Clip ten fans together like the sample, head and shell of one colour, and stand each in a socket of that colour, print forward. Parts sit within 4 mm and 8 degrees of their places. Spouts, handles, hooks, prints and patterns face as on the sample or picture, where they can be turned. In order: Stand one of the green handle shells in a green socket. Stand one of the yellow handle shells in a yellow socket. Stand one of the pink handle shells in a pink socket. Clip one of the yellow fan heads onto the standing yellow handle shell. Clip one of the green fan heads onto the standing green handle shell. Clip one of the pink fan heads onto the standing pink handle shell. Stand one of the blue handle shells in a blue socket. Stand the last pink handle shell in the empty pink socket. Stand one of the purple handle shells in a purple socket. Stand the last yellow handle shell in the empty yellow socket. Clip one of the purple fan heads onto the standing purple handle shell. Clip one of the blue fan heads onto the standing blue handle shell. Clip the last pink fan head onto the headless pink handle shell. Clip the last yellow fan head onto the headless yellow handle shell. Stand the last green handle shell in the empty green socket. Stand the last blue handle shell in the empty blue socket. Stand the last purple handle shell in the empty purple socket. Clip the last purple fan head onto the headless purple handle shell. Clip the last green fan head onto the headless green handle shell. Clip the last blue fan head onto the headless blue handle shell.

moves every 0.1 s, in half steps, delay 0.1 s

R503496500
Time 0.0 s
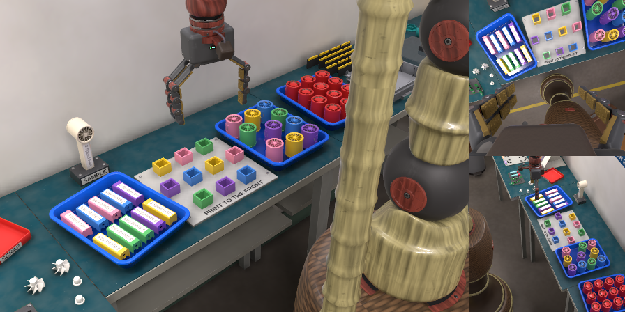C536 R486640482501600499589500545132e549513419

B502498500
B507491500
R504498499 B514482501
B522472501
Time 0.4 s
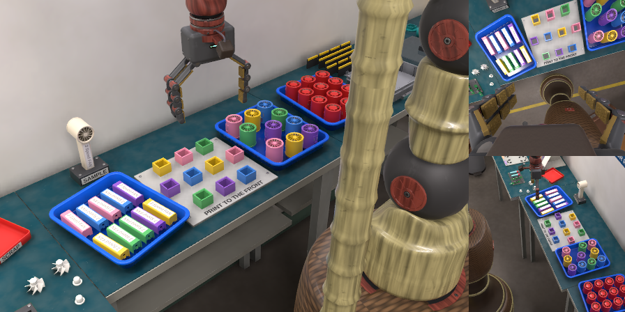C536 R488640485501600500589499545132e550513423

B529464501
R504498504 B534457501
B538452502
B541448502
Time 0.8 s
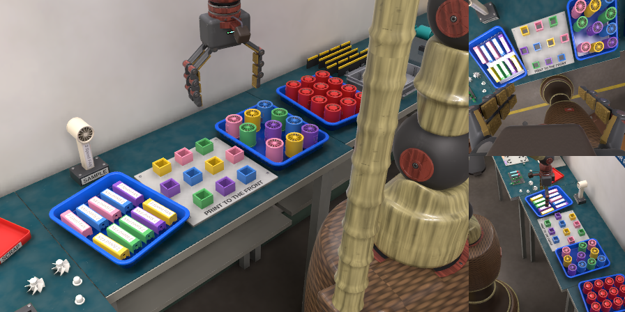C536 R496640503501600499589500546132e556513437

B543446502
B543446501
B541447501
B539450501
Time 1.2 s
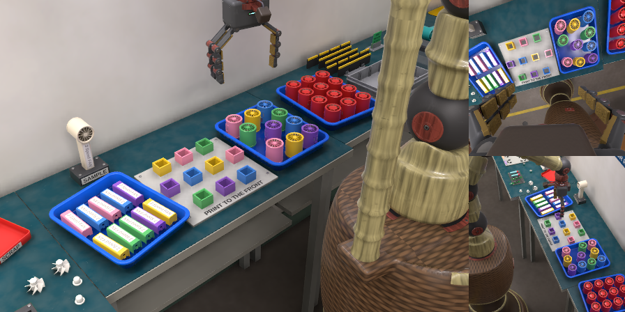C536 R507640528501600499589500546132e568513462

B535455502
B530462502
B524470501
B518478500
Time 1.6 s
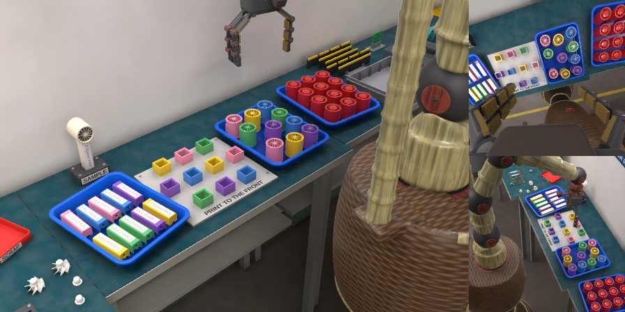C536 R516640548501600499589500547132e578513483

B510487500
hold
hold
hold
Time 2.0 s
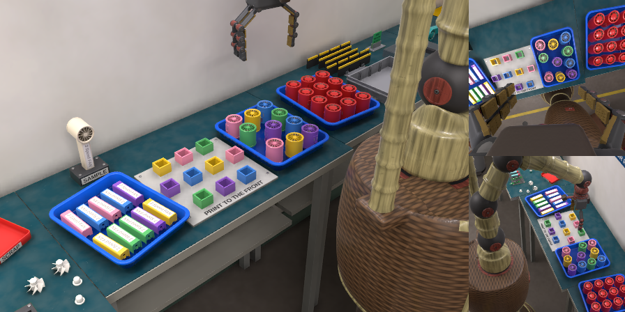C536 R518640553501600499589500547132e581513490

hold
hold
hold
hold
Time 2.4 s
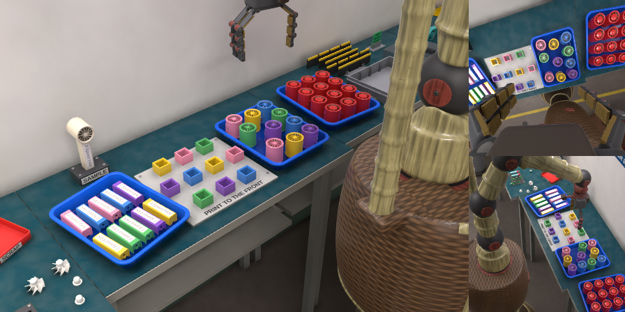C536 R518640553501600499588500547132e581513491

hold
hold
hold
R486496483501490501460
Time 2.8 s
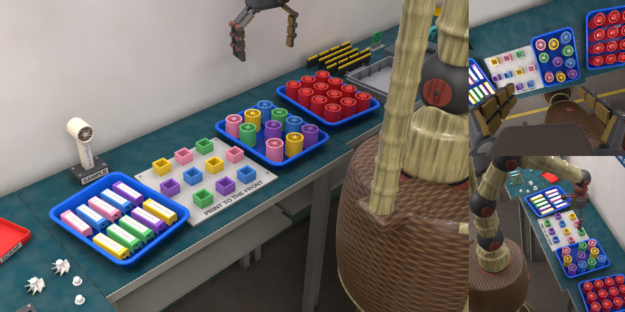C536 R518640553501600499589500547132e581513491

R468494464501476501460
R445494442503456503460
R431498428506438506500
R423500419507422507500
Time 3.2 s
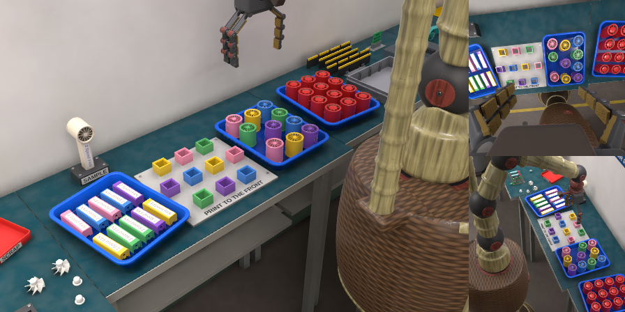C536 R509639544500600501576499565131e580513489

R423500419507414507460
R424498423508410506460
R428500427511408506460
R432500432513408504460
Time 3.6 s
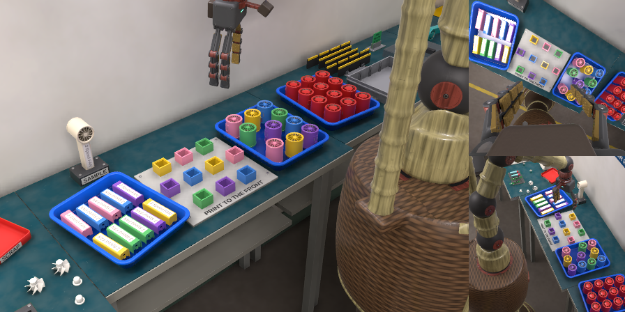C536 R491640526494600507516494599096e575514483

R437500433514408503460
R437498433513408501460
R438500435514408500460
R438500437517410500462
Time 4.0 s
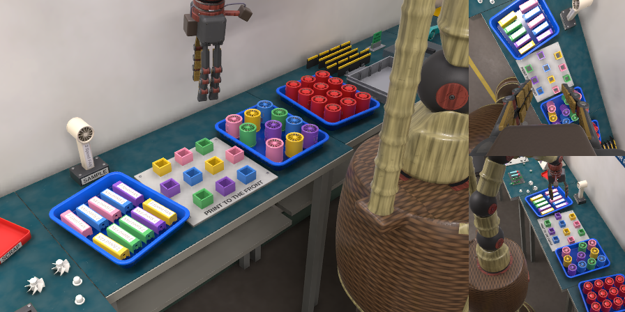C536 R478641513488599511452485586059e571515480

R438500437518410499500
R440498436520410497500
R440498436521410496500
R438498435524412496500
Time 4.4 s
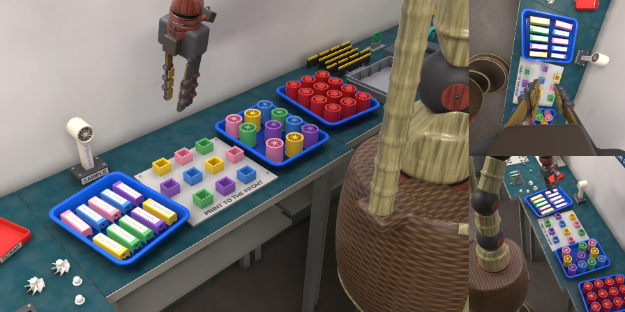C536 R466642501483597514413478545030e566516477

R435500432525412494500
R432500429526412492500
R430500426526412492500
R424500423526416492500
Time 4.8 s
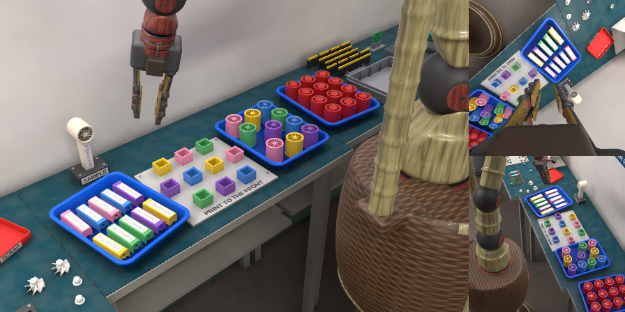C536 R452642487478596519404482480030e558519472

R423500419527420490500
R427502423524432493500
R435506432520446494500
R458510455511466497500
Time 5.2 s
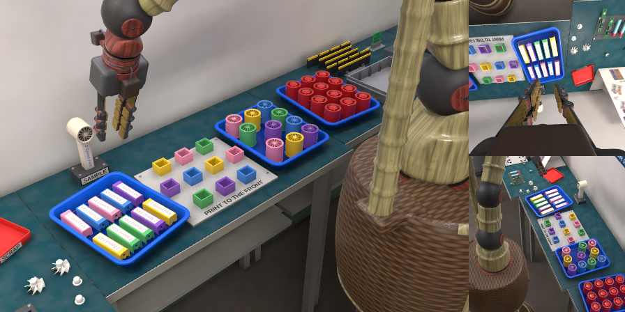C536 R435644471473593523427496432030e547524465

R478514474504482499500
R494508491501492501500
hold
hold
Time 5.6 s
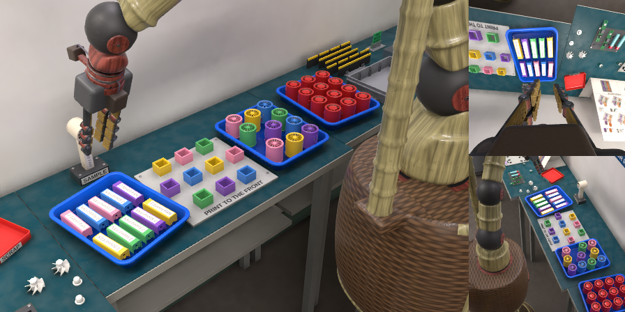C536 R430646466471593524437500422030e541527462

hold
hold
hold
R504494499
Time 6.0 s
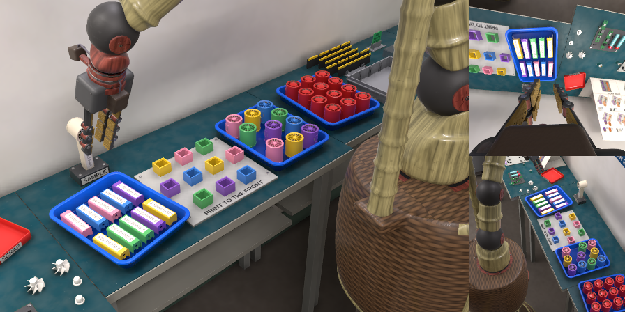C536 R431646466471593524437500423030e541527462

hold
hold
hold
hold
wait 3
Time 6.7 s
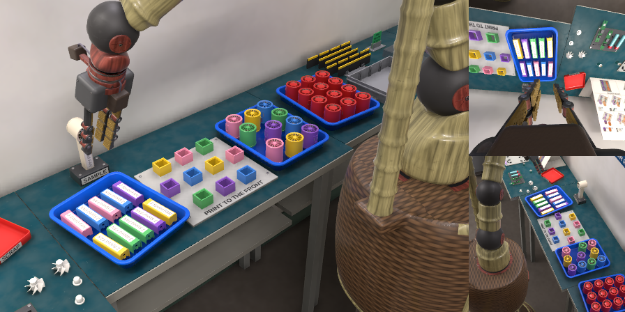C536 R431646466471593524437500423030e541527462

hold
hold
R504494499
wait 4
R504502499
R504512499e487520499
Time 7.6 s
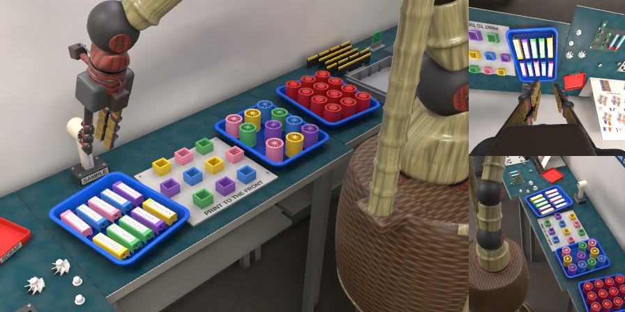C536 R431646466471593524437500423030e542527462

R504524499e489534497
R503534500e490544499
R503540500e487548499
R503542500e486548497
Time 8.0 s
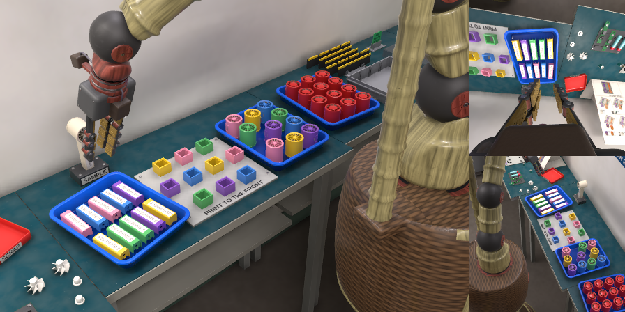C536 R431651466471593524437500423030e541532462

R504540499e487546499
R503534497e490544499
R504534499e490544499
R503532500e490544499
